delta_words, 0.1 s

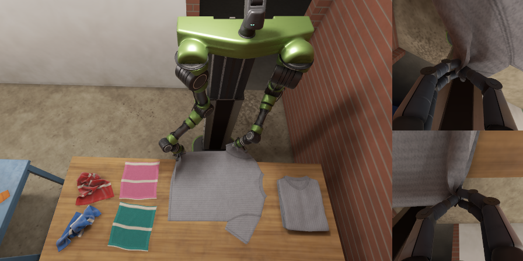R -120 1462 550, 1 100 8, -100 1 -4, 0, tips 0 -7 145, 12 8 146, -12 7 145. L 320 1462 639, -1 93 36, -90 15 -41, 0, tips 0 11 144, 12 -2 146, -12 -2 145. Base. Camera 2293, 0 89 46, 100 0 0

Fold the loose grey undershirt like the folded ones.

R left 1 away 12 tipaway 1t500526484i500481491m500482491 L right 1 away 12 tipaway 1 open 1t500475486i500519489m500518490
